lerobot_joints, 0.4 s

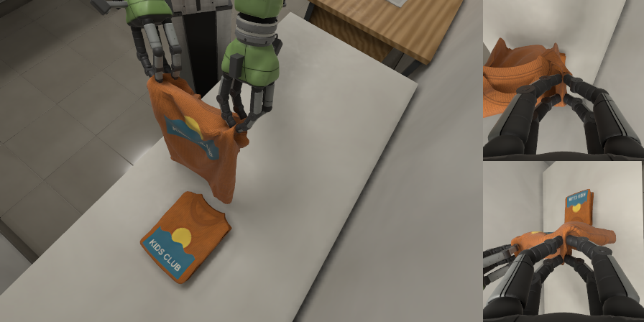R joints -9 -49 85 114 124 134 -73, 442 -174 1237, 70 -1 -71, -63 -47 -61, 1, tips 18 -6 148, 18 11 148, -18 8 148, -18 -8 148. L joints -26 23 63 52 114 154 -6, 593 -48 1238, 36 -16 -92, 80 57 21, 0, tips 19 6 148, 18 -9 148, -18 -10 148, -18 6 148. Torso joints 811. Base. Camera 810 -150 1622, -33 18 -93, 30 95 8
{"right_j1.pos": -8.5, "right_j2.pos": -49.1, "right_j3.pos": 85.0, "right_j4.pos": 114.0, "right_j5.pos": 123.6, "right_j6.pos": 133.8, "right_j7.pos": -73.4, "right_grip.pos": 1, "right_thumb_x.pos": 18.0, "right_thumb_y.pos": -6.2, "right_thumb_z.pos": 147.9, "right_index_x.pos": 18.4, "right_index_y.pos": 10.7, "right_index_z.pos": 147.7, "right_middle_x.pos": -18.4, "right_middle_y.pos": 7.8, "right_middle_z.pos": 147.8, "right_ring_x.pos": -18.4, "right_ring_y.pos": -7.5, "right_ring_z.pos": 147.5, "left_j1.pos": -25.9, "left_j2.pos": 23.3, "left_j3.pos": 62.6, "left_j4.pos": 52.3, "left_j5.pos": 114.1, "left_j6.pos": 153.9, "left_j7.pos": -6.2, "left_grip.pos": 0, "left_thumb_x.pos": 18.7, "left_thumb_y.pos": 6.0, "left_thumb_z.pos": 147.7, "left_index_x.pos": 18.4, "left_index_y.pos": -9.3, "left_index_z.pos": 147.8, "left_middle_x.pos": -18.4, "left_middle_y.pos": -10.0, "left_middle_z.pos": 147.7, "left_ring_x.pos": -18.4, "left_ring_y.pos": 6.0, "left_ring_z.pos": 148.3, "t1.pos": 811.3, "forward.pos": 0.0, "left.pos": 0.0, "turn_left.pos": 0.0}

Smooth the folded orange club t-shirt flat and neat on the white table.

{"right_j1.pos": -8.3, "right_j2.pos": -46.9, "right_j3.pos": 83.4, "right_j4.pos": 114.4, "right_j5.pos": 122.6, "right_j6.pos": 135.5, "right_j7.pos": -74.8, "right_grip.pos": 0, "right_thumb_x.pos": 18.8, "right_thumb_y.pos": 24.0, "right_thumb_z.pos": 129.4, "right_index_x.pos": 18.4, "right_index_y.pos": -30.8, "right_index_z.pos": 120.6, "right_middle_x.pos": -18.4, "right_middle_y.pos": -31.5, "right_middle_z.pos": 119.6, "right_ring_x.pos": -18.4, "right_ring_y.pos": 30.9, "right_ring_z.pos": 120.4, "left_j1.pos": -26.0, "left_j2.pos": 22.5, "left_j3.pos": 64.4, "left_j4.pos": 50.6, "left_j5.pos": 115.9, "left_j6.pos": 151.8, "left_j7.pos": -4.4, "left_grip.pos": 0, "left_thumb_x.pos": 18.7, "left_thumb_y.pos": -23.0, "left_thumb_z.pos": 128.5, "left_index_x.pos": 18.4, "left_index_y.pos": 32.2, "left_index_z.pos": 119.4, "left_middle_x.pos": -18.4, "left_middle_y.pos": 30.9, "left_middle_z.pos": 120.0, "left_ring_x.pos": -18.4, "left_ring_y.pos": -35.8, "left_ring_z.pos": 118.2, "t1.pos": 814.0, "forward.pos": 0.0, "left.pos": 0.1, "turn_left.pos": 0.0}
